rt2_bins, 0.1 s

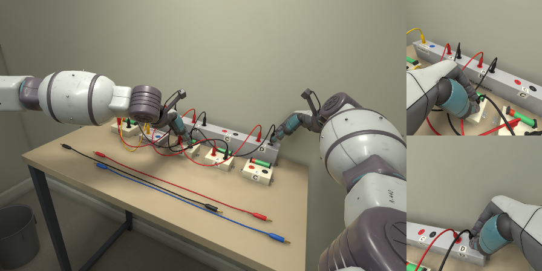R 1047 -304 113, -4 59 -80, 100 0 -5, 0, tips 18 47 153, 25 70 156, 9 56 78. L 920 -15 69, 33 -52 -78, -76 -64 10, 0, tips 19 -46 153, 26 -70 156, 9 -56 78. Base. Camera 260 -314 483, 82 30 -48, 40 -91 11

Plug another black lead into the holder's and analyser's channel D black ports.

0 128 128 125 128 128 128 255 128 128 128 128 128 128 128 128 128 128 128 127 128 128 140 255 128 128 128 128 128 128 128 128 128 128 128 128
